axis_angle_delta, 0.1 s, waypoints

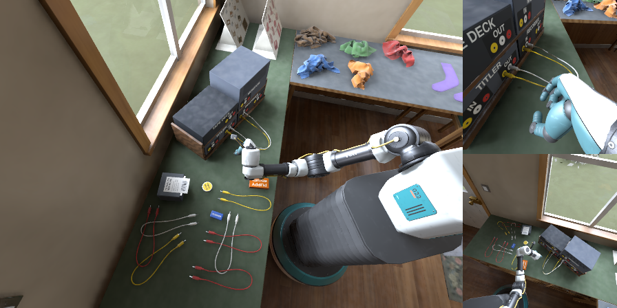R 480 -466 107, 40 -29 -87, -74 -67 -12, 11, tips 17 28 106, 18 66 108, 6 43 74, -10 40 66, -21 39 59. Base. Camera 658 54 1054, -13 -46 -88, -98 20 3

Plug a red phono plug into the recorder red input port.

position: 0.0 0.0 0.0; rotation: 0.64 -0.77 -0.05 0.7; gripper: 1.2; thumb: 0.0 0.0 -0.1; index: -0.1 0.0 -0.1; middle: 0.0 0.0 0.0; ring: 0.0 0.0 0.0; little: 0.1 0.0 0.0
base: 0.1 0.0 0.0
